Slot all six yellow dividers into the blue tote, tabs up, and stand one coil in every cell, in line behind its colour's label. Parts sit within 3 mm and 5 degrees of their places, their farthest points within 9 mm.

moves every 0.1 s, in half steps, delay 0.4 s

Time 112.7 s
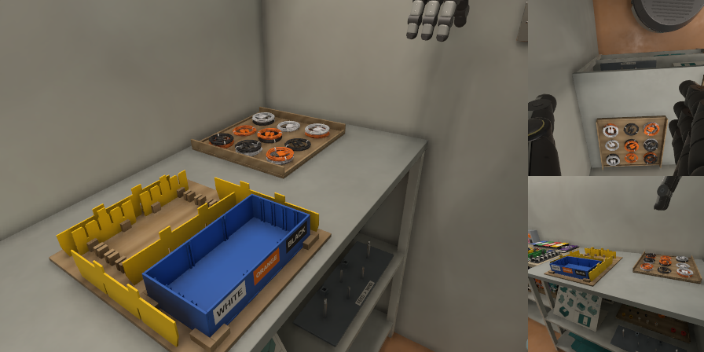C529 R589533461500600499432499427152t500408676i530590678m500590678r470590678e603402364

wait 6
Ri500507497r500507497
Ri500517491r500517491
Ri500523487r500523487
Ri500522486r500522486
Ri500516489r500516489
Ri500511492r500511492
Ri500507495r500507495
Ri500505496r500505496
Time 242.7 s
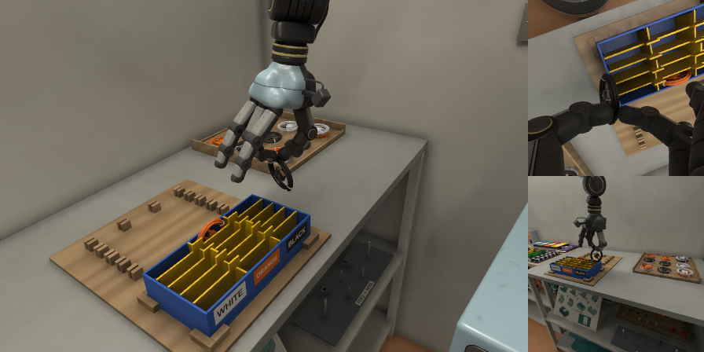C529 R495580404484598492413482454005t500484659i530596676m500512659r470599675e539425339

R477490491499540502500
R477492491499540502500
R478494490501540503500
R478496490501540503500
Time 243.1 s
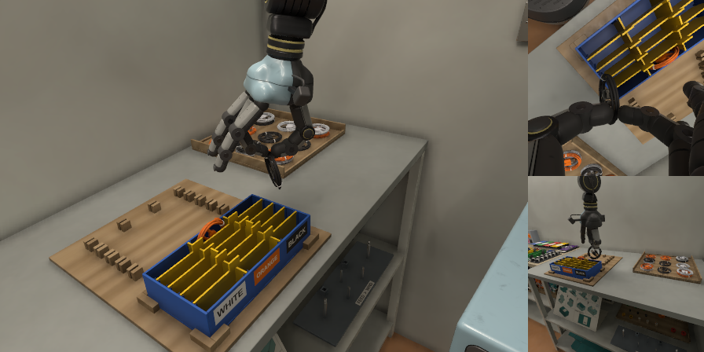C529 R491577402481598497404481480005t500484659i530594676m500512660r470595676e540423333

R480498491501538503500e486504468
R481500492501538503500
R483502493499540502500
R487504494499540502500
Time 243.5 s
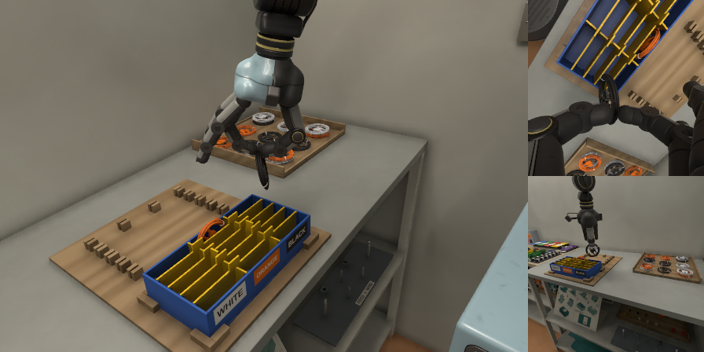C529 R486575401480598503402480508005t500484659i530594676m500512660r470595676e539423328

R489506495501540503500
R491510496502538501500
R493516495500530500500
R494524498500520500500
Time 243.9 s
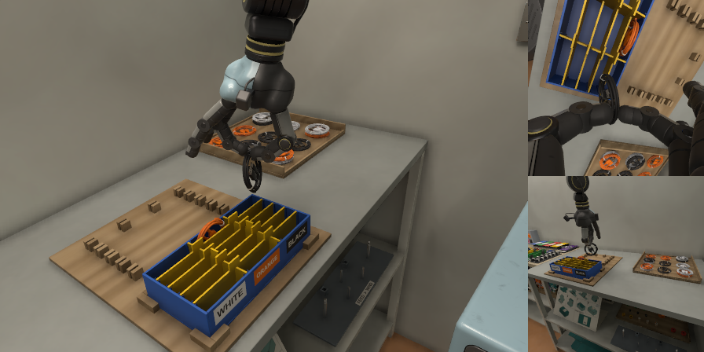C529 R483575399480598508409479535005t500484659i530594676m500512660r470595676e535425322

R498528499500512500500e475514497
R500524500e481512504
R503514499e489506505
Re498500503
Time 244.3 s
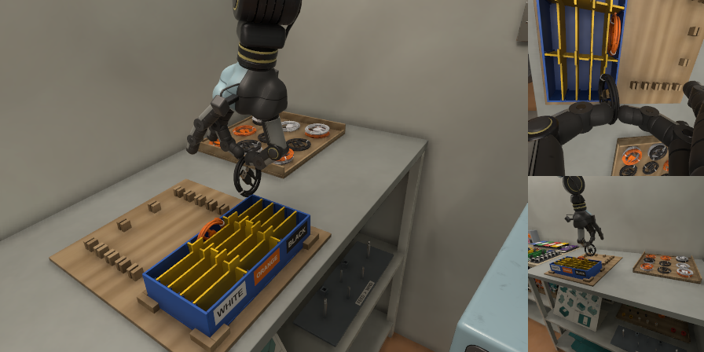C529 R481578398482598513420478556005t500484659i530594676m500512660r470595676e530428318

hold
hold
hold
R496502502502500504500
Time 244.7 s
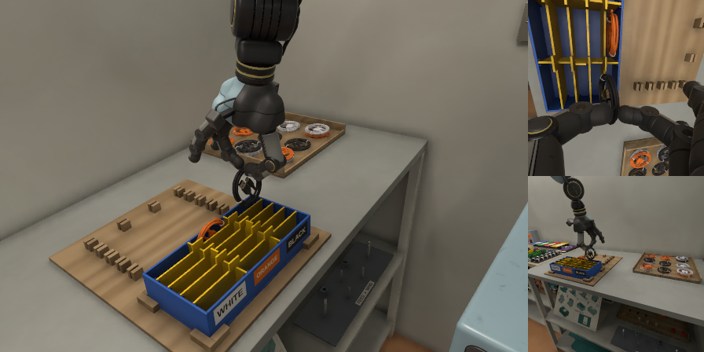C529 R481582398483598514422478559005t500484659i530594676m500512660r470595676e527429318

R495504504506500509500
R494506505510498514500
R493508507512498518500e539480542
R494510508512498518500e534484546
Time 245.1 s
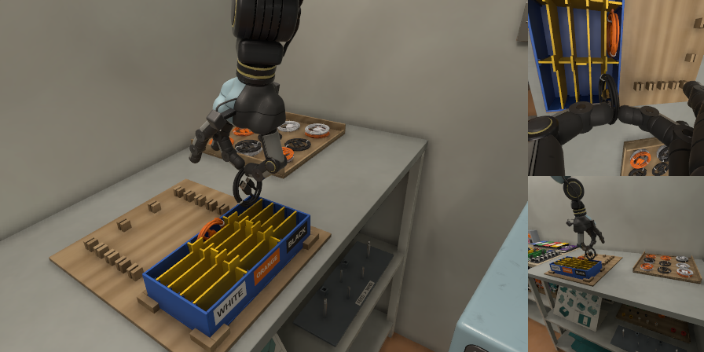C529 R481582398482597514422477558005t500484659i530594676m500512660r470595676e528429319

R498516506508500513500e519494540
R499524504505500506500t500509494m500491496r500499500
R502536501
R500544500
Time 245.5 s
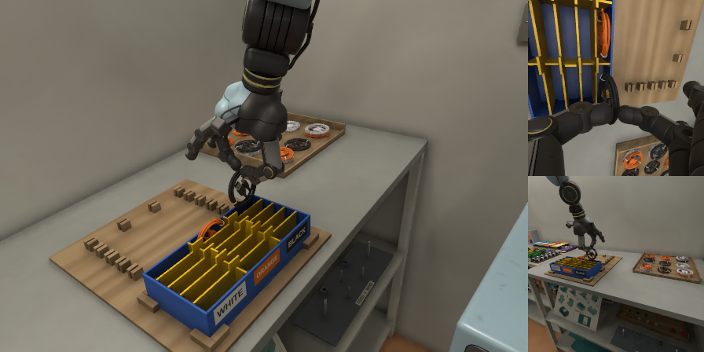C529 R479584400471593521425464555005t500484659i530594676m500512660r470595676e534426326

R500548500
R500544500
R498538499
R500528500
